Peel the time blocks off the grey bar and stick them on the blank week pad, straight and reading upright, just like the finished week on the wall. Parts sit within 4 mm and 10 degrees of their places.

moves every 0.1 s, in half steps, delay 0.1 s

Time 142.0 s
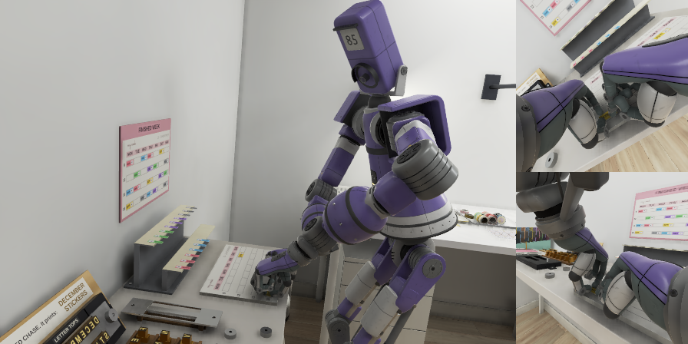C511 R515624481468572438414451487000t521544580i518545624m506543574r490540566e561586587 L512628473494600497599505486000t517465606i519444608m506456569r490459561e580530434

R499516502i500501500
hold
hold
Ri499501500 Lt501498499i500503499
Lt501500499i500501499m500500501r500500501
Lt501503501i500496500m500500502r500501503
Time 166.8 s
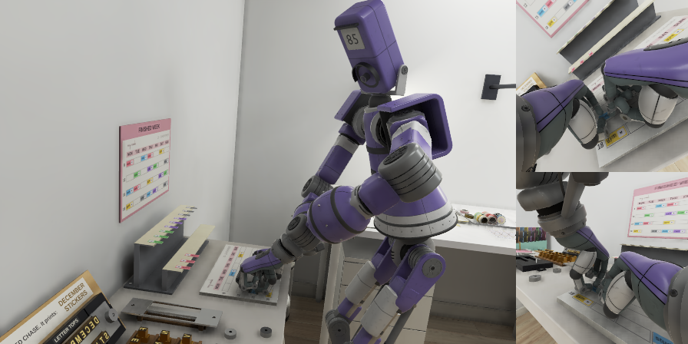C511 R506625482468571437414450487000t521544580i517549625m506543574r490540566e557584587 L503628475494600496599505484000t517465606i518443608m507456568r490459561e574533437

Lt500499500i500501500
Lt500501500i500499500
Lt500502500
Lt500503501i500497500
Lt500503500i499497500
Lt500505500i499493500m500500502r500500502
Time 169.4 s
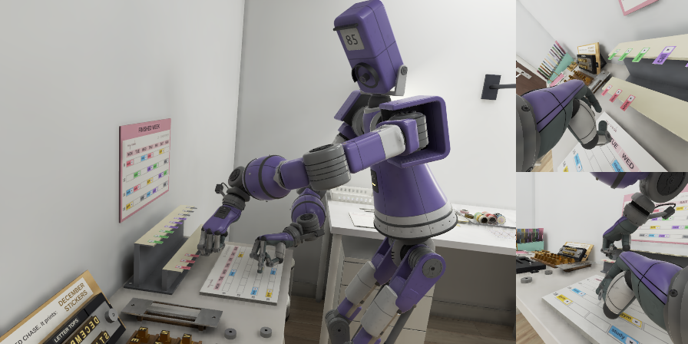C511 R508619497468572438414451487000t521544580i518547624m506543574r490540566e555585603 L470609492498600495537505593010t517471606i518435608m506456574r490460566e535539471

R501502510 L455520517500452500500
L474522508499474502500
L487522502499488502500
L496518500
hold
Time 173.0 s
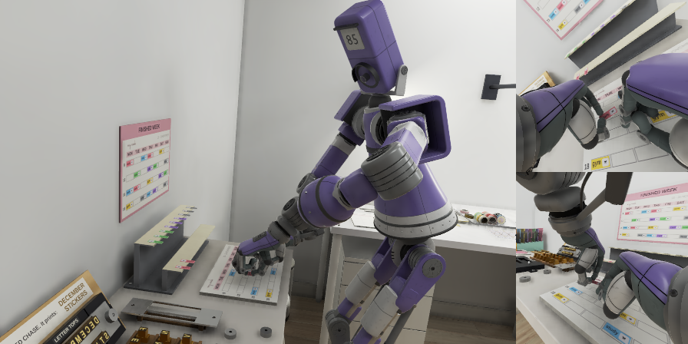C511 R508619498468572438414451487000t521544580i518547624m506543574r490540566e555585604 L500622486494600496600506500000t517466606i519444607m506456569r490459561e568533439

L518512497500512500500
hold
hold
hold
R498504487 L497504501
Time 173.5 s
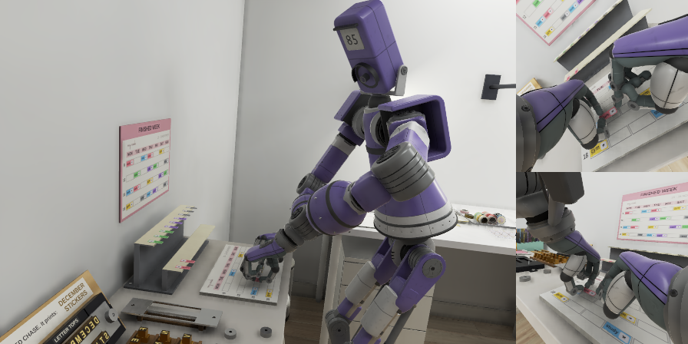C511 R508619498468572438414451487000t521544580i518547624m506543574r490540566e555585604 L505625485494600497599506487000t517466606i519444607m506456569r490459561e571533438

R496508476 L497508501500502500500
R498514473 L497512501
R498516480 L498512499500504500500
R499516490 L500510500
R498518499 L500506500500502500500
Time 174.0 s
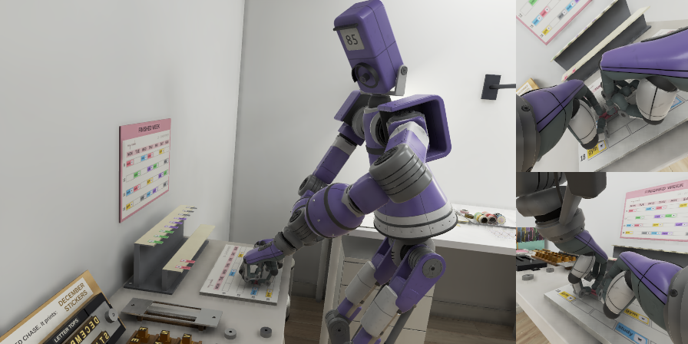C511 R507622493468572438414451487000t521544580i518547624m506543574r490540566e556586599 L504627485494600497599505485000t517466606i519444607m506456569r490459561e570534438

R501520503 L500504500
R501520503e499500497
R501516503i499500500
hold
hold
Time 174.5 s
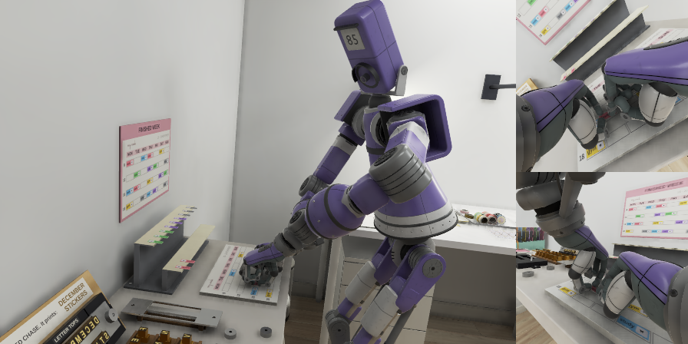C511 R507625493468571437414450487000t521544580i517549625m506543574r490540566e557586598 L504627485494600497599506484000t517465606i519444608m506456569r490459561e570534438

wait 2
Ri500498499 Lt501500500i500501500
Ri500497499 Lt500501500i500499500
Lt500502500
Lt500503501i500497500
Ri500496499 Lt500503500
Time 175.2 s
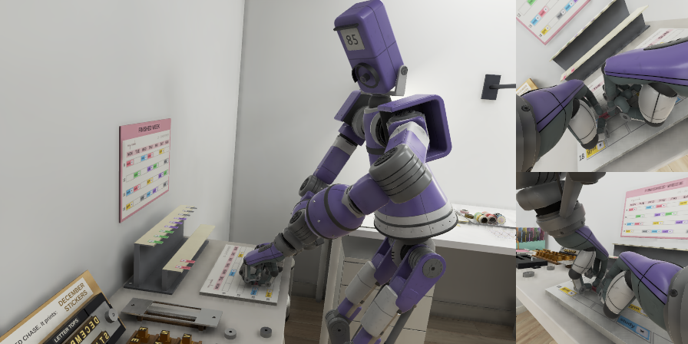C511 R508625493468571437414450487000t521544580i517549625m506543574r490540566e557586598 L504627485494600497599505484002t517466605i519443607m506456569r490459561e570534438

Lt500505501i499493500m500500501r500500501
R498514503 Lt500503500m500500502r500501503
Lm500500504r500501504
Lm500500504
Lm500500502r500500502
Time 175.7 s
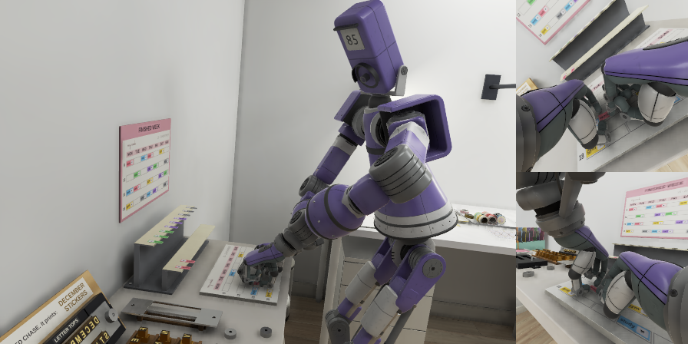C511 R507625493468571437414450487000t521544580i517549625m506543574r490540566e557586598 L504627485494600497599505484009t517470606i518436607m506456571r490460564e570534438

L503498499m500500502
L505496499r500500501
L507490497
R498512503 L501482498
R499500506 L487478499500488500500
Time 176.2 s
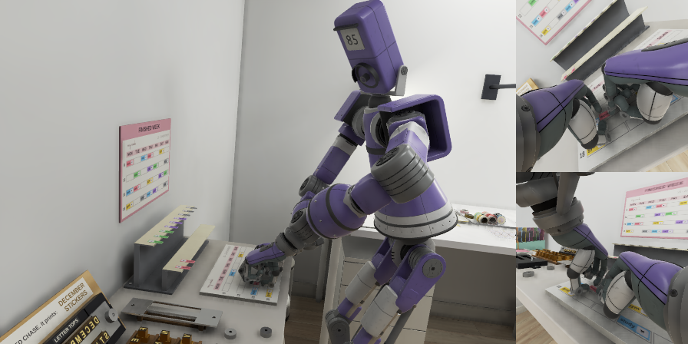C511 R507625493468571437414450487000t521544580i517549625m506543574r490540566e556586598 L505626485494600497599506484010t517470606i518435607m506457574r490460566e572533438

R499486506 L468476502500472500500
R493482503 L449470504503452499500e458502519
R488484500 L435460503502434501500e440502529
R480490498i500501500 L427456500502422501500e428508541
R473490495 L426458499502416501500e419508552
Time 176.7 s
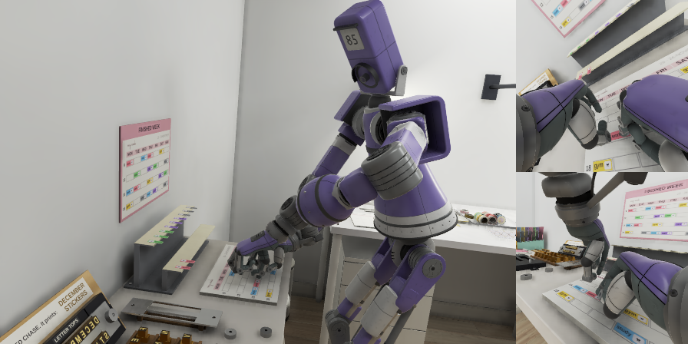C511 R506622494468572438414451487000t521544580i518546624m506543574r490540566e555585599 L496619485495600496599506515010t517470606i518435607m506457574r490460566e565533441

R466490494 L425462497502416501500e416508561
R465492493 L420466496499414502500e414510572
R463496492 L418474497499414502500e415516586
R463496492 L417484501500414500500e418520600
R462496493 L423502503502420501500e426524610
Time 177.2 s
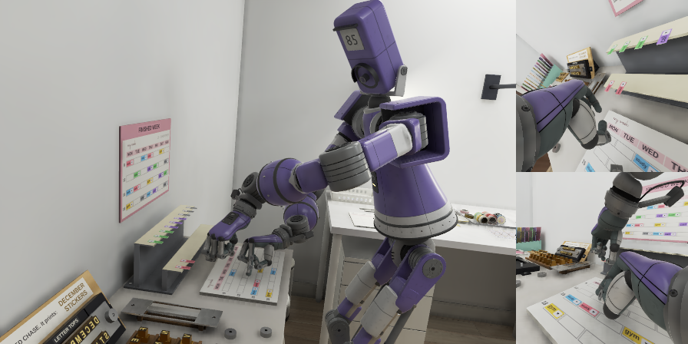C511 R497620492468572438414451487000t521544580i518545623m506543574r490540566e551582596 L475609484497600495556506583010t517470606i518435607m506457574r490460566e540537462

R466498494 L436518506502432501500
R468496495e482484487 L456522504499452502500
R473500495e479484488 L475522503499472502500
R480500495e481484489 L488520500499488502500
R487502494e486488492 L494518499
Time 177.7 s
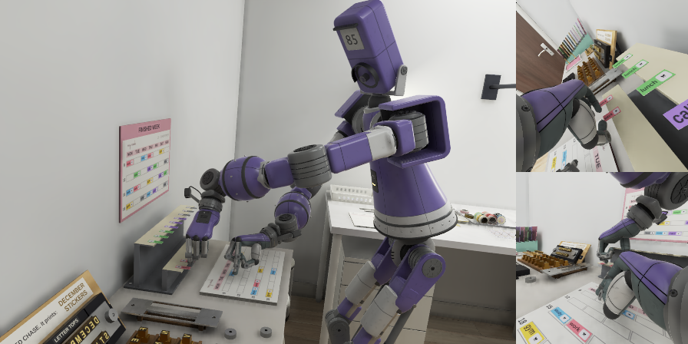C511 R489619490468572438414451487000t521544580i518545623m506543574r490540566e546578592 L462613485499600495514505599010t517470606i518435607m506457574r490460566e530542482

Re493492496
R497502501
Lt500500501
L500502500
Lt500498500i500502500
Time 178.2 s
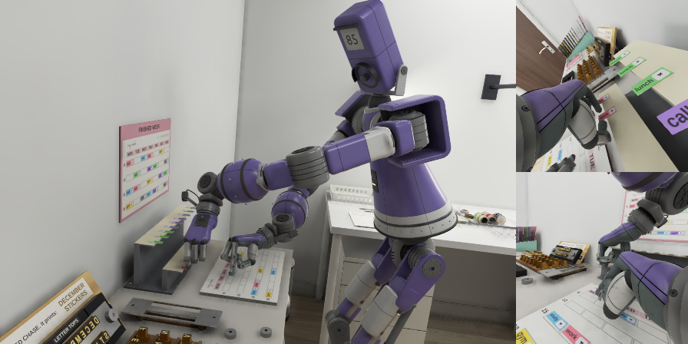C511 R488619490468572438414451487000t521544580i518545623m506543574r490540566e545577592 L462615485499600495514505599010t517470606i518435607m506457574r490460566e530543482

Lt500495500i500504501
hold
Li500505500
Lt501503500i501506500
L500502500i501506500
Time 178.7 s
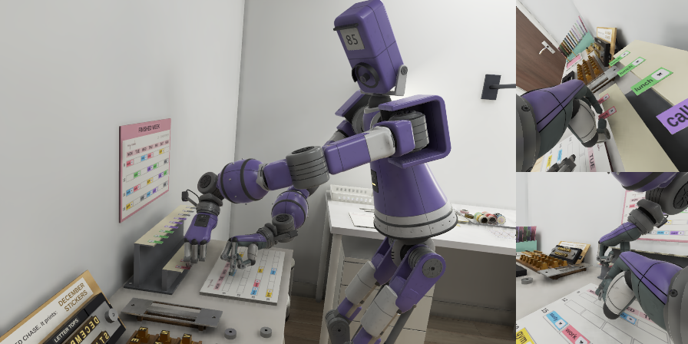C511 R488619490468572438414451487000t521544580i518545623m506543574r490540566e545577592 L462615485499600495514505599004t517467607i518439608m506457574r490460566e530542482

Lt500503500i500503500
Lt500498499i500502498m500500499r500500499
Lm500500497r500500497
Lt500496499
Li500502499m500500497r500500497
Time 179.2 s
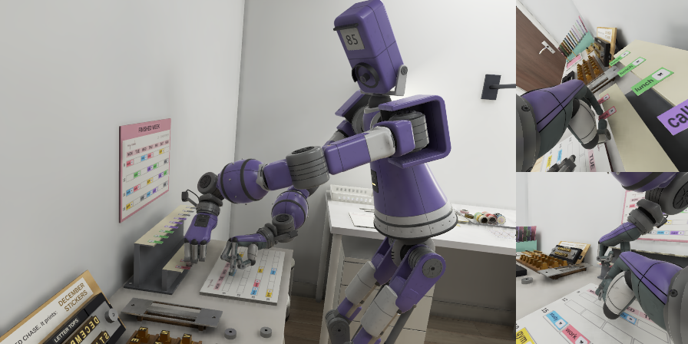C511 R488619490468572438414451487000t521544580i518545623m506543574r490540566e545577592 L462615485499600495514505599003t518467606i518443607m506456572r490460564e530543482

L500496500t500499500m500500497r500499498
L500490500r500499498
L503486499500508500500t500499499i500503499
L509482496498518499500t500498500i500502500
L521480489498536499500t500498499
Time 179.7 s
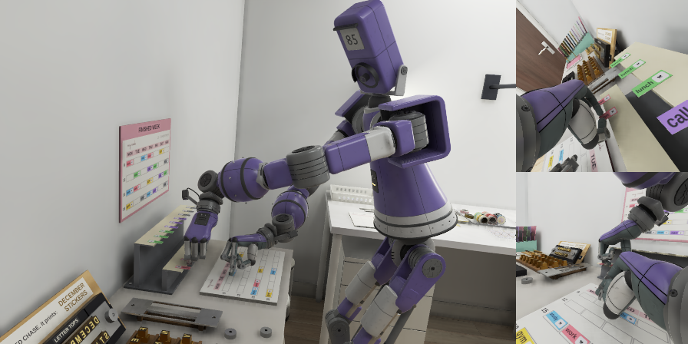C511 R488619490468572438414451487000t521544580i518545623m506543574r490540566e545577592 L462613485499600495517505598001t518466606i519444607m506456569r490459561e531541479

R500498500 L532480482498552499500
L542492477498566499500e555472398
L545506476499574497500e564474403
L543524479499578497500e567482417
L534532486501578498500e565490432
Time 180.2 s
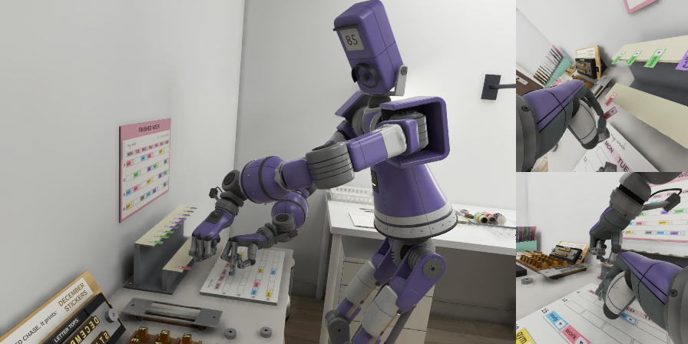C511 R488619490468572438414451487000t521544580i518545623m506543574r490540566e545577592 L471611480497600494564506576000t518466606i519444608m506456569r490459561e545535456

L533542487499580497500e560494443
L531544491498578499500e554496453
R500500500 L530538493500576500500
L532534494500574500500
L527526493500562500500
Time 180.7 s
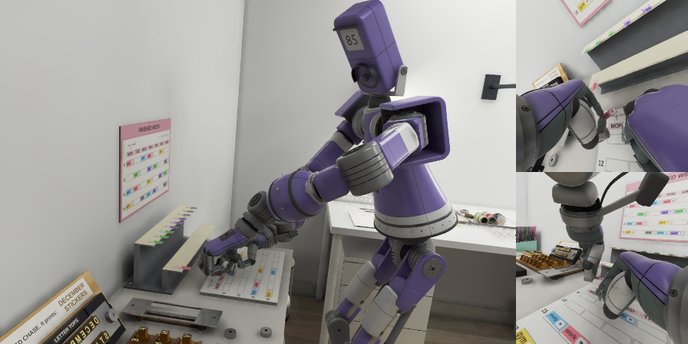C511 R488619490468572438414451487000t521544580i518545623m506543574r490540566e545577592 L479620478495600495598506518000t518466606i519444608m506456569r490459561e558534445

R500502500 L525522494498550499500
L515514498501530498500
L510508499501514498500
L505504499
hold
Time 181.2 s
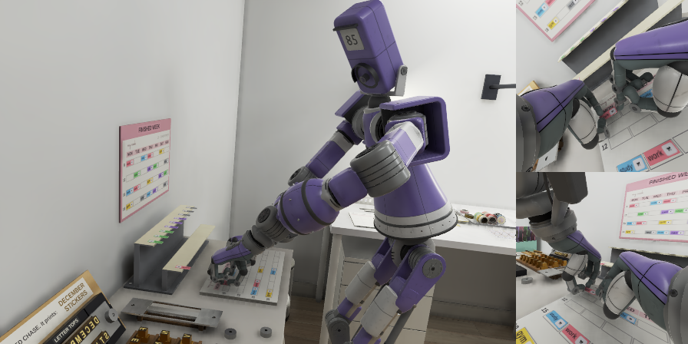C511 R488620490468572438414451487000t521544580i518545623m506543574r490540566e545577592 L484624477494600497599505486000t518466606i519444608m506456569r490459561e562533442

hold
hold
R498504487 L500504500t500499500i501503498
R497508475 L500508500
R497512470 L500512500500502500500
R498516480 L498512499t500498499i500502499
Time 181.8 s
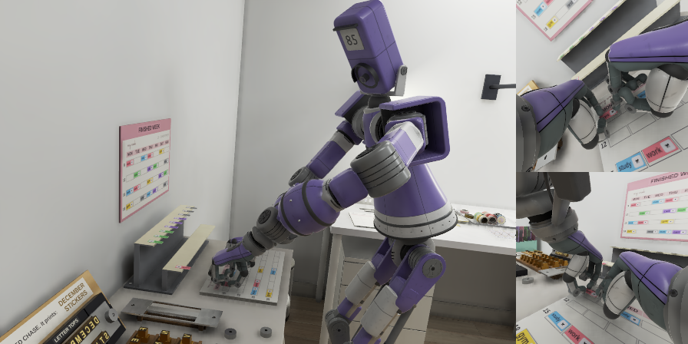C511 R487621487468572438414451487000t521544580i518545623m506543574r490540566e546577587 L484625477494600497599505487000t518466607i519445607m506457569r490459561e561534443

R499518490 L499510502500502500500
R500518500 L499508502500502500500
R500520504
R501520503
R501516503
